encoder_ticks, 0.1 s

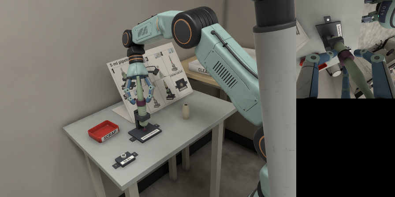R joints 13 34 64 18 97 -149, 495 -39 918, -35 36 -87, -60 62 50, 48, tips 0 -32 147, 28 16 146, -28 17 147. Torso joints 132. Base. Camera -106 541 1351, 62 -64 -46, -75 -65 -10
2192,2433,2774,2256,3148,354,48,0,-32,147,28,16,146,-28,17,147,132,0,0,2048

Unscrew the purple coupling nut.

2230,2372,2887,2338,3046,500,49,0,-33,147,28,16,146,-28,16,147,132,0,0,2048
